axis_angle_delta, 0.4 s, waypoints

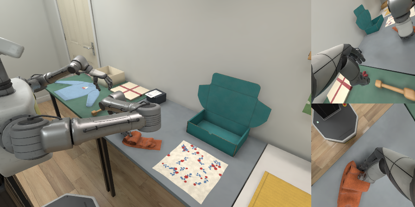R 507 -51 22, 23 -71 -67, -20 64 -74, 5, tips 16 35 135, 25 55 136, 6 57 135, -11 59 132. L 543 324 173, 14 -11 -98, -78 60 -18, 56, tips 13 -14 134, 24 -86 135, 7 -87 135, -11 -87 132. Base. Camera 131 -784 724, 53 68 -51, 79 -61 1

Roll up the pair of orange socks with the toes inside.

right position: 0.7 -1.2 2.1; rotation: 0.93 0.35 0.12 23.6; gripper: 0.0; thumb: 0.2 1.7 -0.4; index: -0.2 -0.8 -0.3; middle: 0.0 -0.4 -0.1; ring: 0.0 -0.6 0.0
left position: 0.0 0.0 0.0; rotation: -0.95 0.28 0.11 0.1; gripper: 5.6; thumb: 0.0 0.0 0.0; index: 0.0 -0.1 0.0; middle: 0.0 0.0 0.0; ring: 0.0 -0.1 0.0
base: 0.0 0.0 0.0
